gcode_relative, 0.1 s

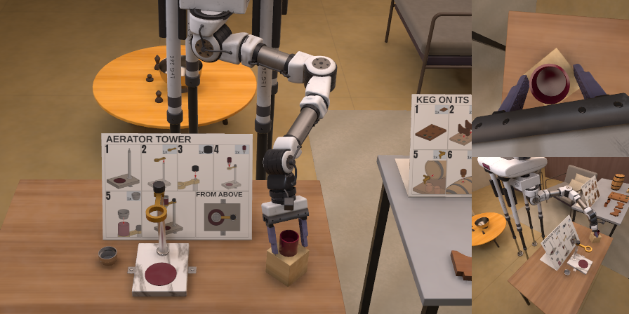R 794 312 102, 40 22 -89, 49 -87 0, 74. Base. Camera 2090 357 1314, -80 -12 -59, -16 99 2

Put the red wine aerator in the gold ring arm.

G91 G1 X0.0 Y0.0 Z0.0 A0.1 B0.0 C0.2 S33.6
